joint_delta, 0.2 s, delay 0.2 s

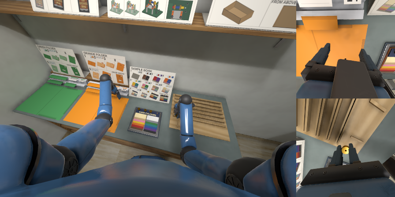R joints 0 9 103 0 -112 -116, 479 -217 87, -1 0 -100, -90 -43 1, 22. L joints 13 34 68 2 -98 -34, 635 339 112, 8 -1 -100, -36 -93 -2, 94. Torso joints 756. Base. Camera 103 4 832, 58 3 -81, 6 -100 0

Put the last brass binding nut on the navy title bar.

R383548438502517218490 L500500499500500500500 B500500500
